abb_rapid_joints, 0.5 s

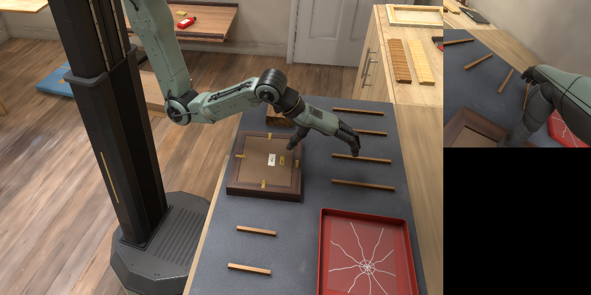R joints 10 8 117 15 -83 -17, 616 -15 80, 13 3 -99, 97 20 14, 115, tips 19 -32 136, 27 144 137, 5 144 137, -16 145 133. Torso joints 714. Base. Camera 691 -870 831, -31 68 -67, 92 38 -4
MoveAbsJ [9.6,8.4,117.5,15.1,-83.3,-17.1], vmax, fine, tool0;
g_MoveTo 115.2;
Set_thumb [19.2,-32.4,136.2];
Set_index [27.3,143.9,136.5];
Set_middle [4.8,144.4,137.2];
Set_ring [-16.0,145.3,132.8];
Set_torso [713.8];
Set_base [0.0,0.0,0.0];

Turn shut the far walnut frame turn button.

MoveAbsJ [12.8,14.2,106.4,17.4,-78.6,-21.3], vmax, fine, tool0;
Set_thumb [19.7,-33.2,136.2];
Set_middle [4.8,145.2,137.0];
Set_ring [-16.5,145.9,132.7];
Set_base [0.2,0.0,0.0];
